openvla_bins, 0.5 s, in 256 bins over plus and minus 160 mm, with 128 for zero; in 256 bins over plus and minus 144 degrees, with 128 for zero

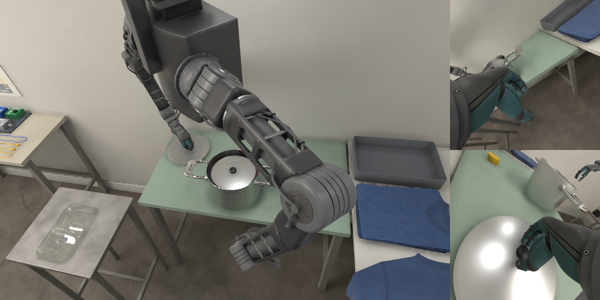R -211 -25 1662, 11 69 71, 64 50 -59, 41, tips 15 19 124, 24 75 125, 7 75 125, -10 40 66. L 119 340 992, 11 71 70, -23 70 -67, 47, tips 15 -16 124, 24 -78 125, 7 -78 125, -10 -41 66. Base. Camera 1171, -11 -70 -71

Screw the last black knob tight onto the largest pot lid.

128 127 128 126 117 117 110 128 128 128 128 128 128 128 128 128 128 128 128 128 128 128 128 128 128 125 128 128 128 128 128 128 128 128 128 128 128 128 128 128 128
